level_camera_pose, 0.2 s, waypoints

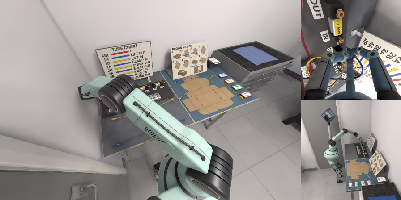R -326 598 547, 12 70 71, 12 -72 69, 0, tips 0 -3 139, 10 2 143, -10 3 143. Base. Head -20 53. Camera 709, 0 80 60, 100 0 0
R419650387512570571512428569000t500500500i500500500m500500500 B500500500 E500500

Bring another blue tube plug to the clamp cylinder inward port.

R419652387512570571512428569028t500518486i467485470m532485470
